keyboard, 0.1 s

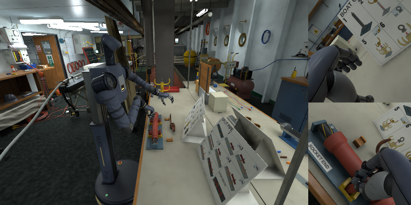R -61 625 1228, 1 100 2, 94 -1 35, 0, tips 10 41 124, 21 46 123, 4 60 125, -12 60 123, -28 52 109. L 126 555 1370, 40 91 5, -89 38 24, 63, tips 15 -8 124, 20 -86 125, 4 -86 125, -12 -87 121, -27 -88 110. Base. Camera 708, -1 37 93, 100 3 0

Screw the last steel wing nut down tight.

R> d1 f1 s1 thumb -3 -10 5 middle 0 4 2 ring 0 5 3
